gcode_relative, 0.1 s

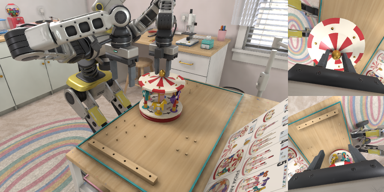R 385 -270 241, 0 0 -100, -99 13 0, 76. L 423 -55 201, 0 0 -100, 100 0 0, 41. Base. Camera 793 -739 527, -49 72 -50, 83 56 0

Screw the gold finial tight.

T2 G91 G1 X0.0 Y0.0 Z0.0 A0.0 B0.0 C0.0 S18.6
